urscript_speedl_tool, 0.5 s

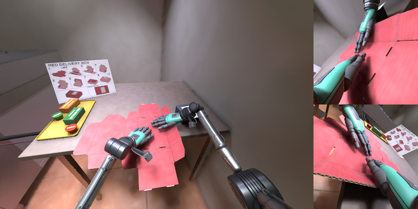R 86 490 437, -9 100 3, -97 -9 21, 31, tips 55 104 74, 27 145 96, 5 156 99, -17 145 97, -40 123 85. L -65 496 330, 5 99 16, -33 17 -93, 30, tips 56 -104 74, 27 -144 97, 4 -154 101, -18 -145 97, -40 -123 85. Base. Head -10 26. Camera 1287, 2 56 83, 100 -3 0

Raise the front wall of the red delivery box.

speedl(in_tool([-0.001, -0.001, 0.014, 0.00, 0.00, 0.00]), a=5) # right
rq_move(210) # right
set_thumb([-0.003, 0.000, 0.001]) # right
set_index([-0.002, -0.003, 0.007]) # right
set_middle([0.000, -0.005, 0.005]) # right
set_ring([-0.002, -0.001, 0.001]) # right
set_little([0.000, 0.000, 0.000]) # right
speedl(in_tool([0.000, 0.000, 0.000, 0.00, 0.00, 0.00]), a=5) # left
rq_move(215) # left
set_thumb([0.000, 0.000, 0.000]) # left
set_index([-0.001, -0.002, -0.001]) # left
set_middle([0.000, 0.003, 0.001]) # left
set_ring([0.001, 0.002, 0.002]) # left
set_little([0.000, 0.000, 0.000]) # left
set_base([0.000, 0.000, 0.000])
set_head([0.00, 0.00])
